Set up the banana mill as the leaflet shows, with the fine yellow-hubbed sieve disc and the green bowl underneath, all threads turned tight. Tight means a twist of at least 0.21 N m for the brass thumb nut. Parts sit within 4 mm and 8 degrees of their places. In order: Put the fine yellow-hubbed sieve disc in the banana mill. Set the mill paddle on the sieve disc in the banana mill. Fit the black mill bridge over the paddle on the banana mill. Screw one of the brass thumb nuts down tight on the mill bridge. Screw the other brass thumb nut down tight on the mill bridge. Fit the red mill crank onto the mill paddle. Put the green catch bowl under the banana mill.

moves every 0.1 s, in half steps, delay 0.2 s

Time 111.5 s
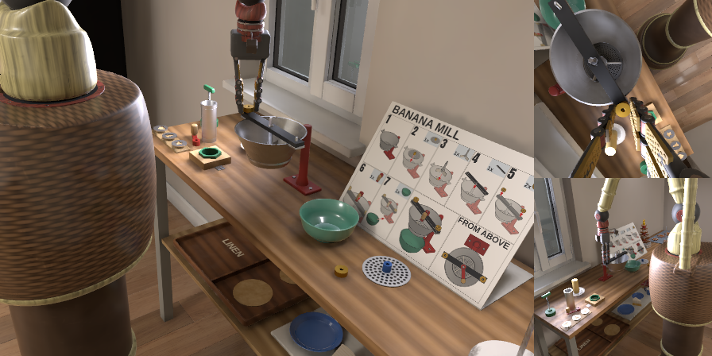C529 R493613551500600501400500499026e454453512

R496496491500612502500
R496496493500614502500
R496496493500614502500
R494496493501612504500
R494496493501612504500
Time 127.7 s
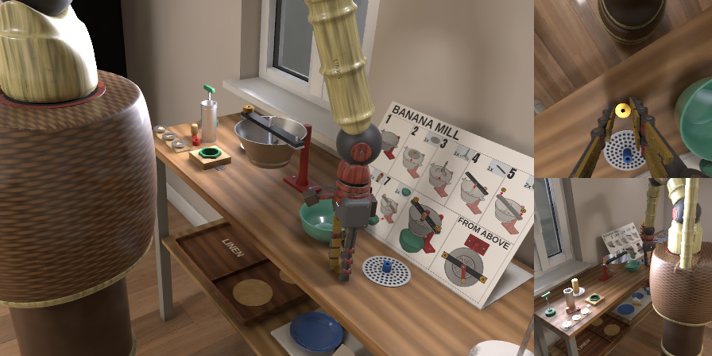C529 R545664455500600500489500599026e502498458

R494442509500482500500
R486430523500458500500
R483426536500436500500
R480430543500424502500
R481432545498418502500
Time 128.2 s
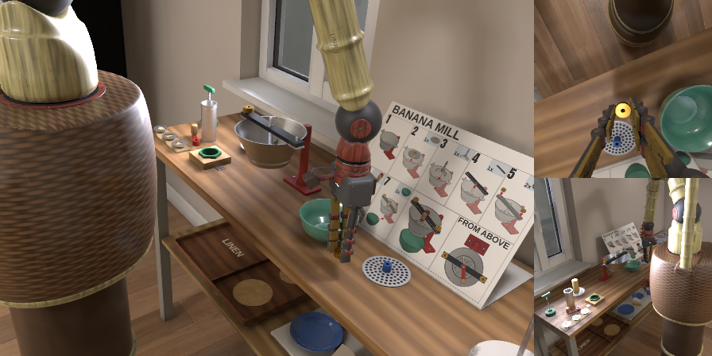C529 R544652458501600500468500595026e498489459

R481432545500416502500
R481432545500418500500
R479432545500418500500
R477434546500418500500
R477436548500418502500
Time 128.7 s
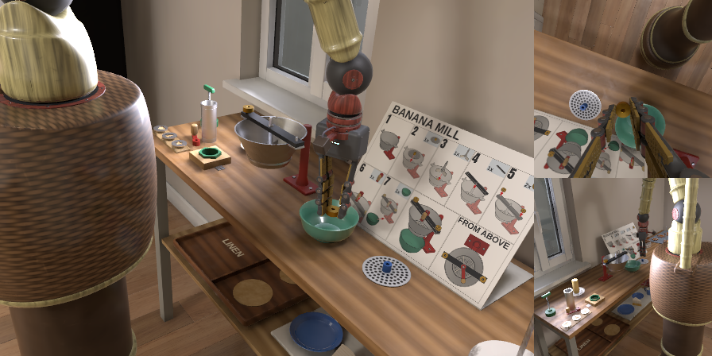C529 R540636469501600500416501554026e489473467

R477438548500418502500
R477442549500416500500
R476446554500416500500
R473448559500418500500
R472452561500418500500
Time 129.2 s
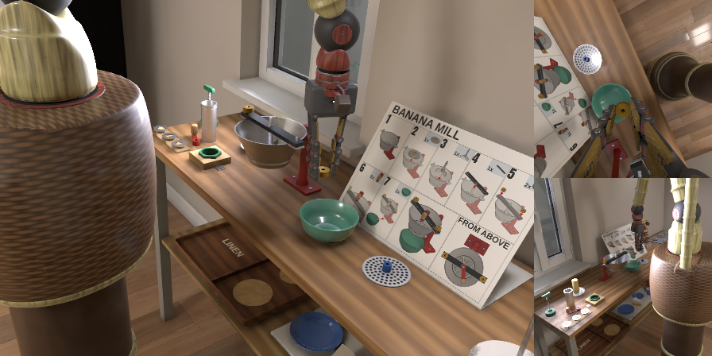C529 R534620481501600500402501481026e479461474

R470456563500418502500
R470460565500416502500
R470462565500416500500
R470470563500422500500
R473478559500428502500
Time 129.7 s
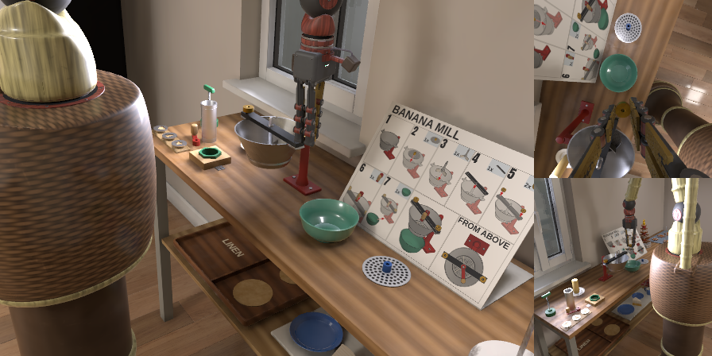C529 R526608499500600500449500414026e469452482

R480496543502448502500
R490518520502474500500
R496524503
R499514496
hold
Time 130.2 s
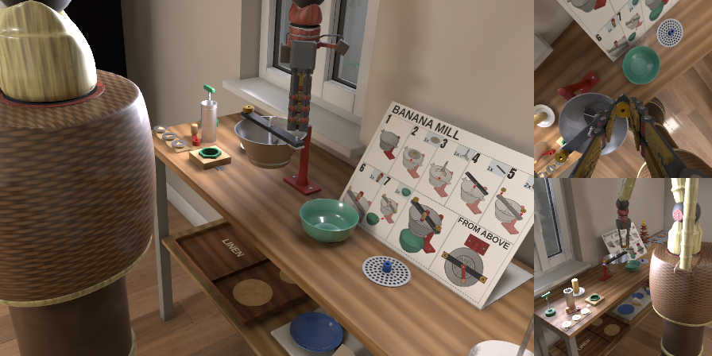C529 R522606510500600500493500400026e465451488

hold
hold
R496496501
R498496500500498500500
R498500500500488500500
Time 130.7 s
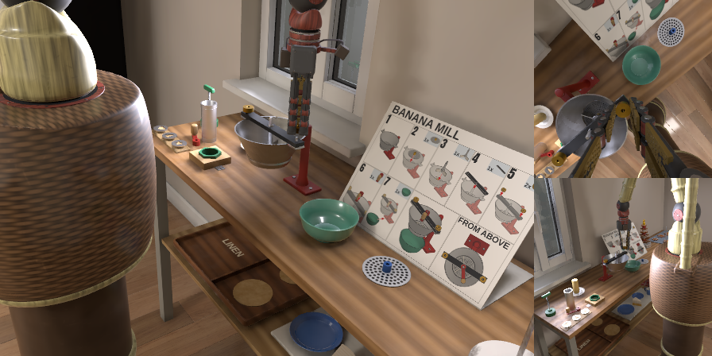C529 R522608510500600500493500400026e466452488

R496502501500480500500
R496504501500480500500
R496502501500484500500
R496506499500490500500
R498508498
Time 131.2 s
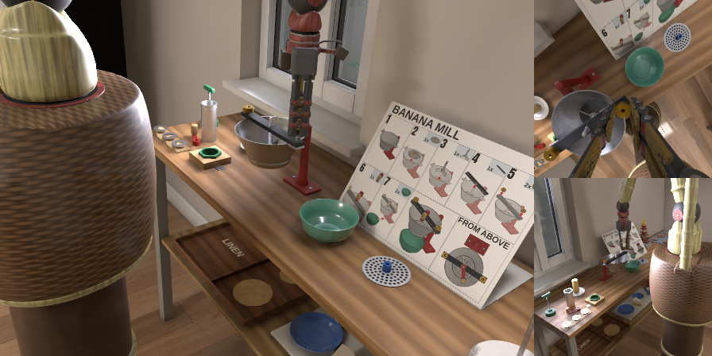C529 R522610510500600500506500400026e467452489

R498510500
R498510500
R498508498
R498506498
hold
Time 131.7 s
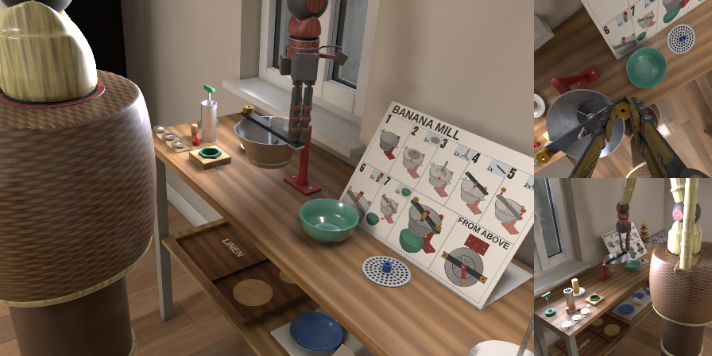C529 R522613510500600500509500400026e468454489

hold
R496504501500546500500
R496504501500592500500
R496504501502612500500
R496504499502614500500
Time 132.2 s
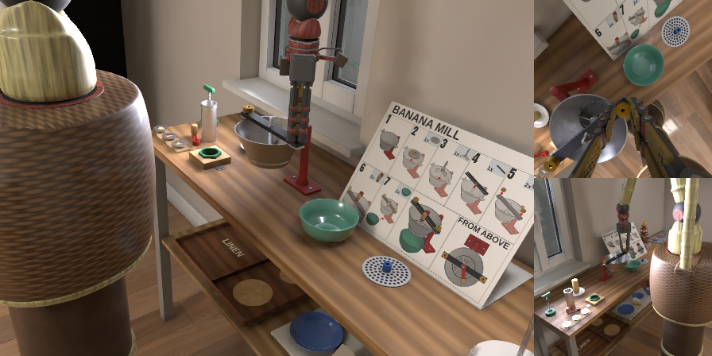C529 R522613510500600500487500401026e469455489

R496504499502614500500
R496504499502614502500
R496504499502614502500
R496504499502614502500
R496504499500614500500
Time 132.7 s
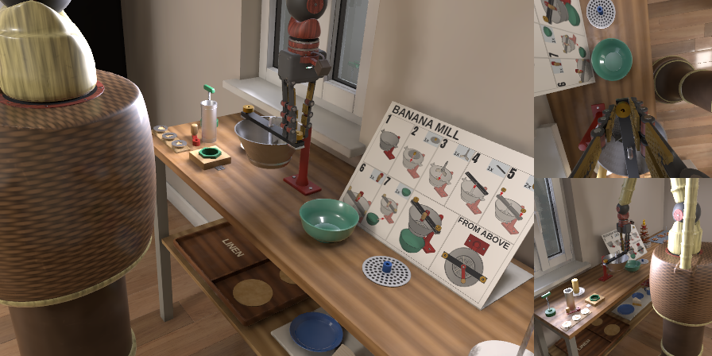C529 R522613510500600500408500460026e469455489

R496504499500616500500
R496504499502616502500
R494504499502614502500
R494504499502614500500
R494504499502616502500
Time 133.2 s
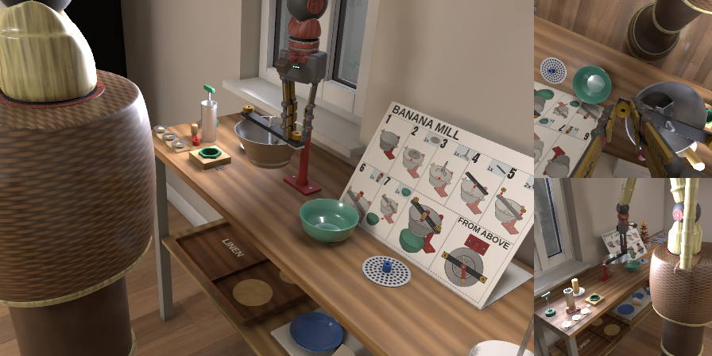C529 R522613510500600500419500559026e469455489

R494504499502616502500
R494502499502614502500
R494502499502614502500
R494502501502614502500
R494502501502614500500
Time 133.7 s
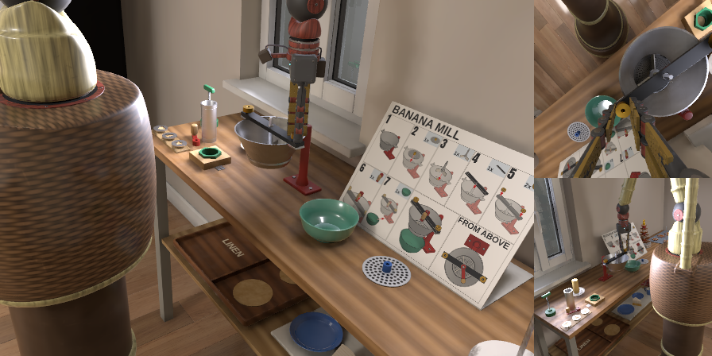C529 R522613510500600500510500600026e469455490

R494502501502616500500
R494502501502616500500
R494502501502614500500
R494502501502614500500
R494502501502614500511
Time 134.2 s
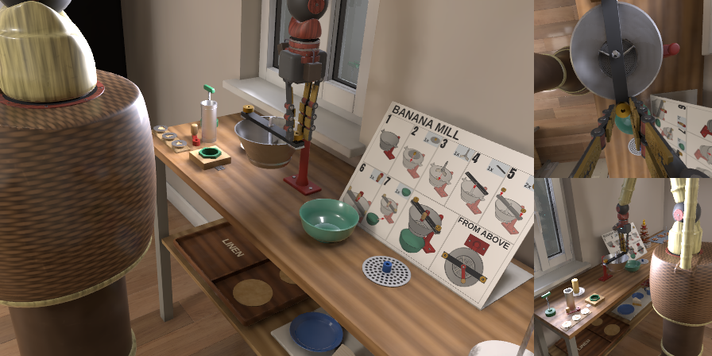C529 R522613510500600499591500542026e469455490

R494502501502614500500
R496502501502608500500
R496502501502570500500
hold
hold
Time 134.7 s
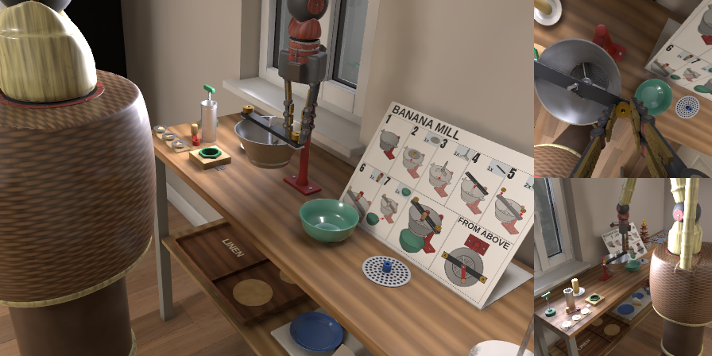C529 R522613510500600500585500447028e469455489

hold
R496496499
hold
hold
hold
